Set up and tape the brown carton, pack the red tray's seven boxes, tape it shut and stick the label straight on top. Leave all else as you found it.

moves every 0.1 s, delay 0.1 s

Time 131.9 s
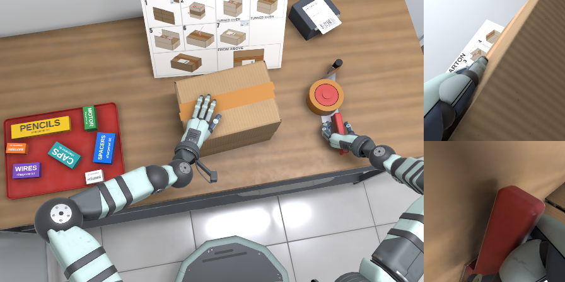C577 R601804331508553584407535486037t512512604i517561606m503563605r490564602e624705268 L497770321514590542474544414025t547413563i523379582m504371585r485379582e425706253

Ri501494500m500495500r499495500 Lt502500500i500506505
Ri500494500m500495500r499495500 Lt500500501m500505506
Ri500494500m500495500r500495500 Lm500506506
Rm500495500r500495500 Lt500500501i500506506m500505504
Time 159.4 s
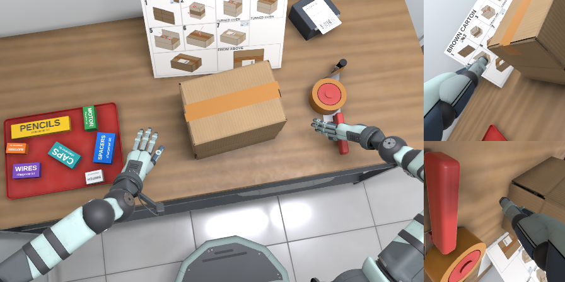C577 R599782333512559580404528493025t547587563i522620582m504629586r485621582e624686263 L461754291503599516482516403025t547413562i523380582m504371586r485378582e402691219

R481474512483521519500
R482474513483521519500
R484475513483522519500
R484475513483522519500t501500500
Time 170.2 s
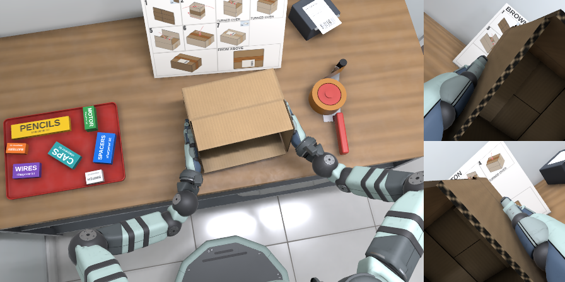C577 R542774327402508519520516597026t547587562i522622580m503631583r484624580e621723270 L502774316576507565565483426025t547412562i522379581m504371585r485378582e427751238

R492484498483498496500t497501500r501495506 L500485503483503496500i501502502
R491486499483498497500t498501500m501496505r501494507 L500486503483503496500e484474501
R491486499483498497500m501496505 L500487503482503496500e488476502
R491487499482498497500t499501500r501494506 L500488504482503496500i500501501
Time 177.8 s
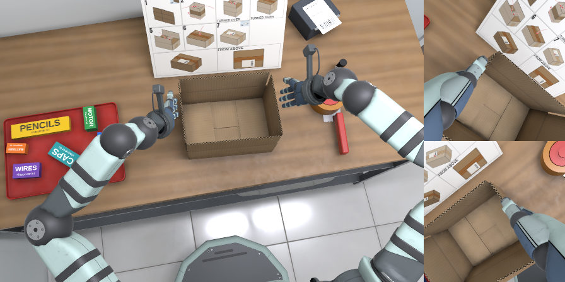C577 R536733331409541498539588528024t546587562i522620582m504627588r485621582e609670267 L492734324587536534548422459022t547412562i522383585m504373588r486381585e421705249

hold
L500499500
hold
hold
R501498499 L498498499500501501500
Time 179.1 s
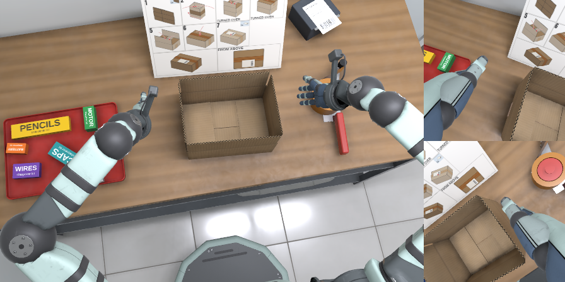C577 R547726329408539505538585536024t546587562i522620582m504627588r485621582e618670258 L474730317570569519568445452022t547412562i522382585m504373588r486381585e421682242

R530520484504501500500 L457519455498507518500e485481466
R531520484504501501500 L457519456498507518500e485489468
R531521484504500501500 L457519457498507517500e486492468
R530521484504500500500e525531480 L458519457498507517500e488493468
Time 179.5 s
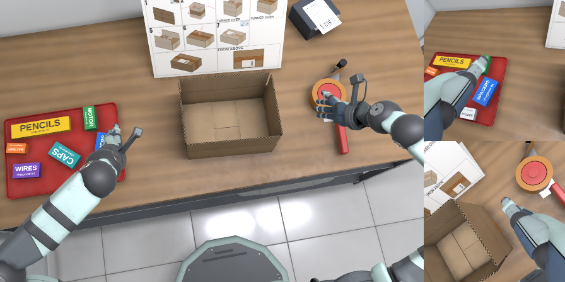C577 R561736321408538508538583542024t546587562i522620582m504627588r485621582e631678250 L452740295548587510575464445022t547412562i522382585m504373588r486381585e413674227

R529520484504501500500 L458519456498507518500e488498469
R530520484504501500500 L457520456498507518500e487504469
R529519484504500500500e518548478 L457520456498507518500e485510468
R529520484503500500500 L457520456498507518500e483518467
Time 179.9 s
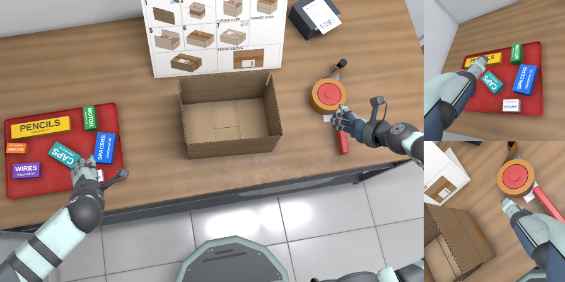C577 R573744316408537511538580546024t546587562i522620582m504627588r485621582e642694240 L436748279528596504576480438022t547412562i522382585m504373588r486381585e407674212

R530521484503501500500 L457520456498507518500e485520464
R528518485504501500500e505544476 L460519459498507516500e489519462
R518512489 L476512474498504510500
L491504490
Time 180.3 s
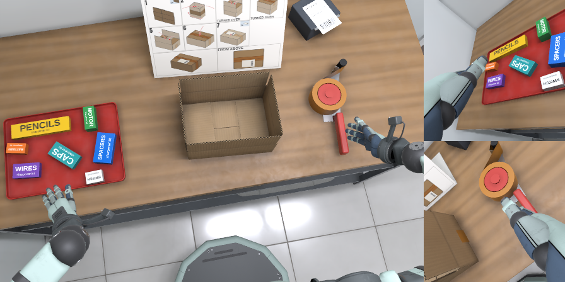C577 R586753309408536514538578550024t546587562i522620582m504627588r485621582e646717229 L416757260502600500572499430022t547412562i522382585m504373588r486381585e401682195

L498501498499500501500
hold
hold
hold
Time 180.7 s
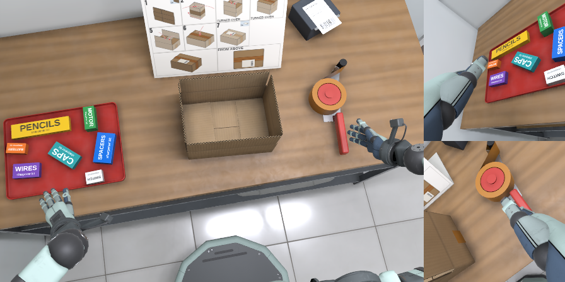C577 R587754309408536514538578550024t546587562i522620582m504627588r485621582e646718228 L415758259500600499571500430022t547412562i522382585m504373588r486381585e400684194

hold
R500498499
L500499499
hold
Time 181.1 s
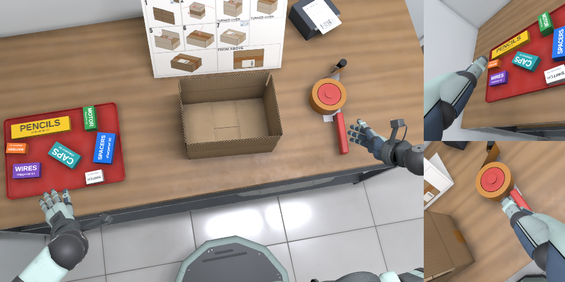C577 R587753309408536514538578550024t546587562i522620582m504627588r485621582e646718228 L415757259500600500571500430022t547412562i522382585m504373588r486381585e400684193

hold
hold
Lm500499498r500496496
Lt509507504i500501501m500502502
Lt519527517i498511509m500508506r500503502
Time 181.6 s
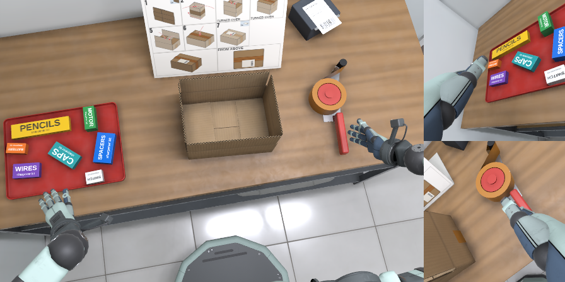C577 R587753309408536514538578550024t546587562i522620582m504627588r485621582e647718228 L415757259500600500571500430022t547412562i522382585m504373589r486380584e400683193

Lt512552532i497517514m500519512r502512511
Lt484572538i496522514m500529512r503522516
Lt455571527i498517509m500528507r503524514
Lt457550511i499512505r502514508
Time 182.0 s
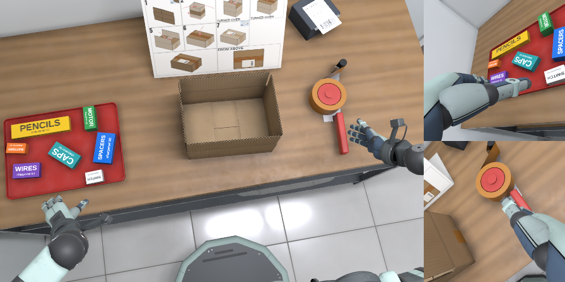C577 R587753309408536514538578550024t546587562i522620582m504628588r485621582e647718228 L415757259500600500571500430049t561458592i519399599m504394603r487390593e400683193

Lt470527500r501511504
Lt485512497i500502501
Lt493506499
Lt496503499 B501501497
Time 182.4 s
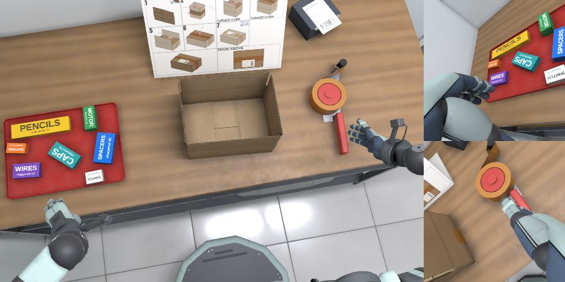C577 R587753309408536514538578550024t546587562i522620582m504628588r485621582e647718228 L415757259500600500571500430081t515508604i518411604m504411605r489409602e400683193

Rm500501498 Lt499501499 B506504487
B514508471
Rm500502497 B522512455
Rm500502497 Lt499500500 B528515442
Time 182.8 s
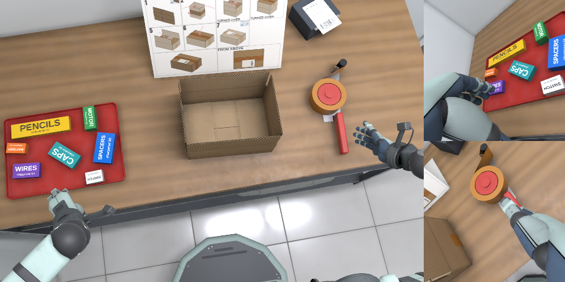C577 R592753308409536519541578548024t546587562i522620582m504627589r485621582e646718225 L417757268500600500567500426081t513511603i518411604m504411605r489410602e398683201

B531517435
B532517433
B531516436
B527514444
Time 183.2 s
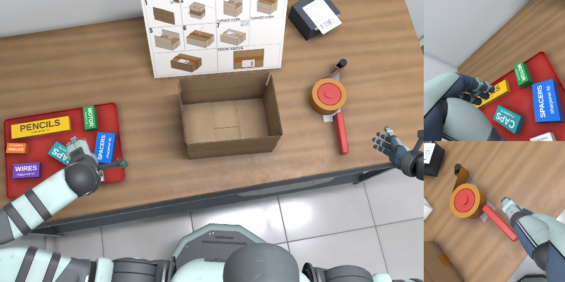C577 R604753306414536536549578539024t546587562i522620582m504626589r485621582e642718214 L425758300500600499552499414081t512510603i518411604m504411605r489410602e395683236

Lt501500500 B521511456
B513507472
B505503488
hold
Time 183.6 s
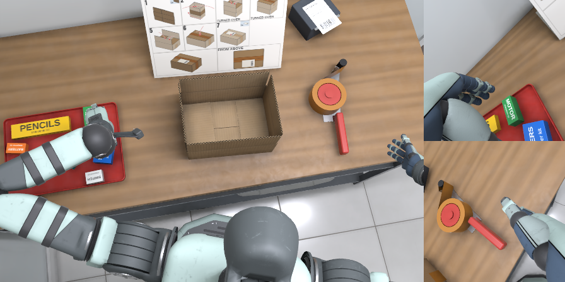C577 R612753304419536546553578533024t546587562i522620582m504626589r485621582e639718206 L433758318500600499542499409081t512510603i518411604m504411605r489410602e396684261

hold
hold
hold
hold
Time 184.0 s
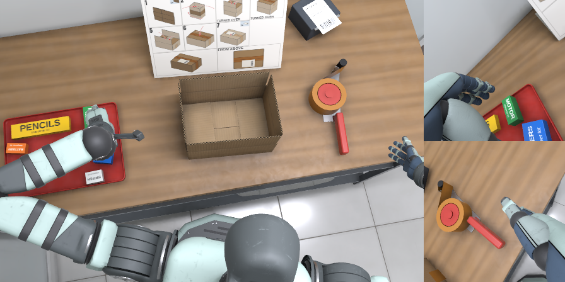C577 R612753302419536546553578533024t546587562i522620582m504626589r485621582e639718206 L433757317500600500542500409081t513510603i518411604m504411605r489410602e396684262

hold
hold
hold
hold
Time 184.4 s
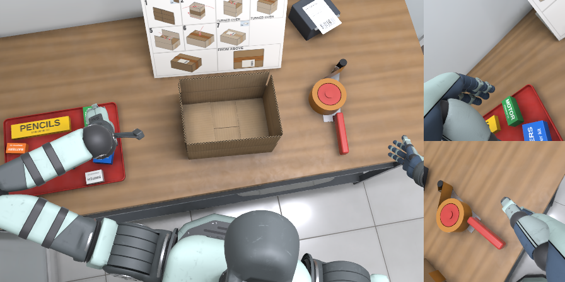C577 R612753303419536546553578533024t546587562i522620582m504626589r485621582e639718206 L433757317500600500542500409081t513510603i518411604m504411605r489410602e396683262

hold
hold
hold
hold
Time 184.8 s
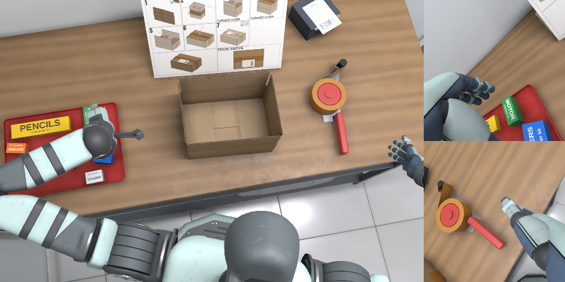C577 R612753303419536546553578533024t546587562i522620582m504627589r485621582e639718206 L433757317500600500542500409081t513510603i518411604m504411605r489410602e396683262

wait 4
L493497500500486500500e521467512
L487495501501471500500e544441524
L487494501501465500500e554443527
L487494500501465500500e552459523
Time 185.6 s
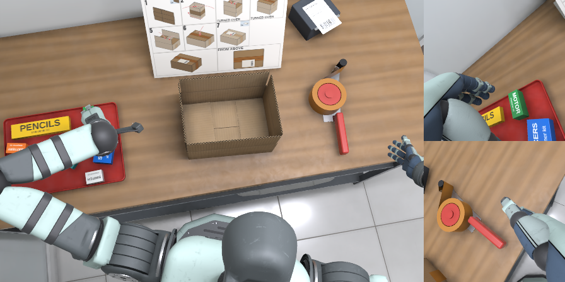C577 R612753303419536546554578533024t546587562i522620582m504627589r485621582e639718206 L430757318500600500559500420081t513510603i518411604m504411605r489410602e405671267

L485494501501465500500e544473520
L484495500500465500500e534486518
L483495500500465500500e531490516
L483495501501465500500e528493515
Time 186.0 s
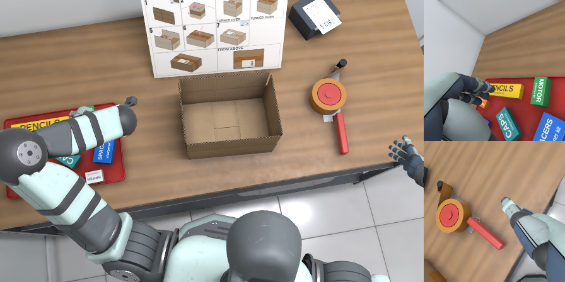C577 R612753303419536546553578533024t546587562i522620582m504627589r485621582e639718206 L425755318500600500592500460081t513510603i518411604m504411605r489410602e424658275

L485495501501465500500e526495515
L486495500500468500500e519500514
L491496500500480500500
hold
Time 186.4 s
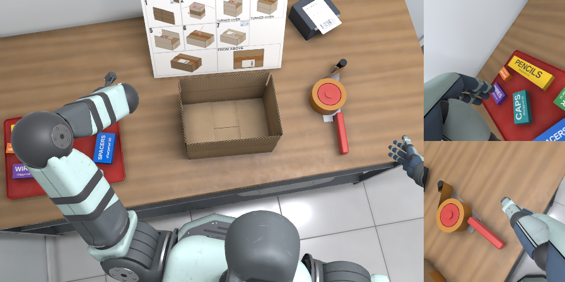C577 R612753303419536546553578533024t546587562i522620582m504627588r485621582e639718206 L418753319500600500599500510081t513510603i518411604m504411605r489410602e434656281

hold
hold
hold
hold
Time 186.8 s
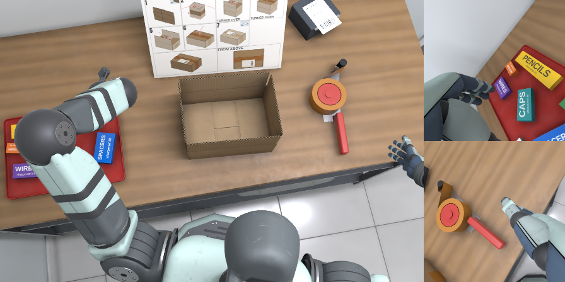C577 R612753303419536546553578533024t546587562i522620582m504627588r485621582e639718206 L417752319500600500599500516081t513510603i518411604m504411605r489410602e434656282

L499501500
L499501500
L499501500
hold
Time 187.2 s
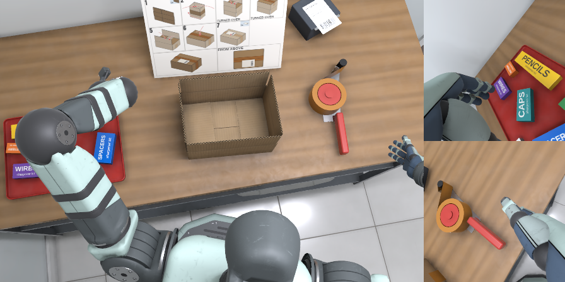C577 R612753303419536546553578533024t546587562i522620582m504627588r485621582e639718206 L418753319500600500599500516081t513510603i518411604m504411605r489410602e434657282

Rm500502497
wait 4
L483511501500514499500t500492501i500506501m500504500r500503500
L467523504501529498500t500489501i500509501m500507500r500507500
L459528504501535498500i500511501m500510501r500510500
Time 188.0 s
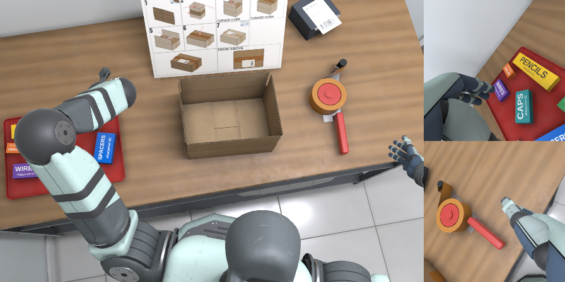C577 R612753303419536546553578533024t546587562i522620582m504627589r485621582e639718206 L415754320501600500600499508081t513509603i518413605m504411605r489410602e432657281

L458529504501535498500t500492501i500505500m500506501r500511500
L460529505501535498500i500505500m500506501r500506500
L461529505501535498500m500505500r500505500e463519472
L461529505501535498500e477514482
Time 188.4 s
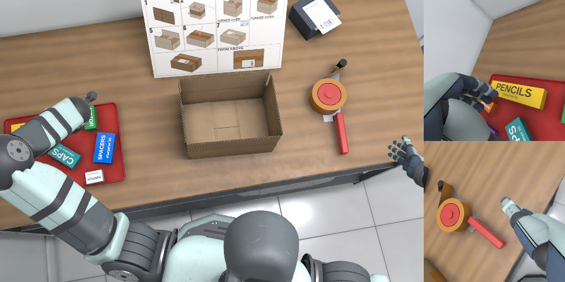C577 R612753303419536546553578533024t546587562i522620582m504627589r485621582e639718206 L401765322504600500593496464065t513498604i518422605m504420606r489422602e413664271

L461527506502535498500t500497500m500500499e486514495
L460526506502535498500t500491500i500505500m500501500e489520506
L459527506502536498500t500501500i500501500e487531511
L460527506501536498500t500502500e480543507
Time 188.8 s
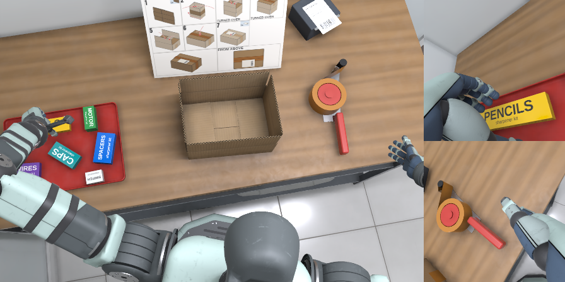C577 R612753303419536546553578533024t546587562i522620582m504627589r485621582e639718206 L383779326508600499559494419056t513494605i518426605m504424605r489425602e406671268

L463526504501534498500i500498500
L476516501501521499500
L491505498501507500500
L501498499501501500500
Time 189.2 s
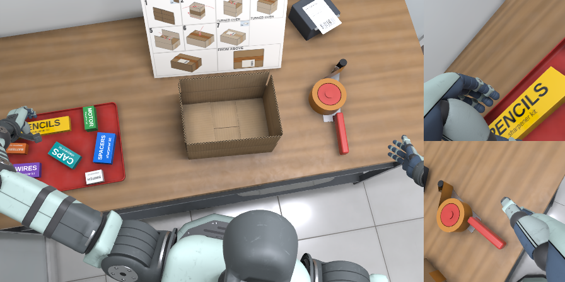C577 R611753303419536546554578533024t546587562i522620582m504627589r485621582e639718206 L369789328510599496518494402057t513495605i518426605m504425605r489425602e398689269

hold
hold
hold
hold
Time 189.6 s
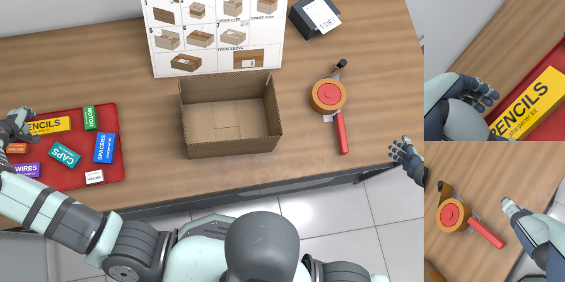C577 R612753303419536546553578533024t546587562i522620582m504627588r485621582e639718206 L369789328509599496517495402057t513495605i518426605m504425605r489425602e397689269

L503513506500499500500t500503500i500498500m500498500r500498500
L506526512
L504526509500499500500
L501519503
